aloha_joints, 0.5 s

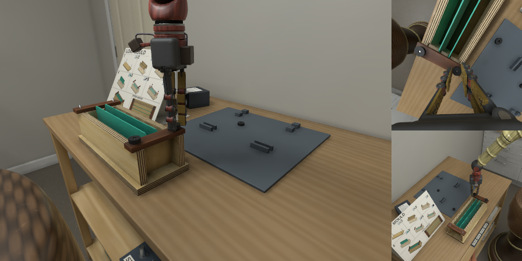R joints -23 5 37 103 0 34 79, 464 188 139, 0 -1 -100, 82 57 -1, 24. Torso joints 306. Base. Camera 183 -218 325, 59 70 -40, 76 -65 -1
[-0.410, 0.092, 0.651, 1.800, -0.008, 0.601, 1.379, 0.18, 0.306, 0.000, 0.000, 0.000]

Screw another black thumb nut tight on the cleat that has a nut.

[-0.408, 0.090, 0.653, 1.801, -0.006, 0.591, 2.589, 0.00, 0.306, 0.000, 0.000, 0.000]
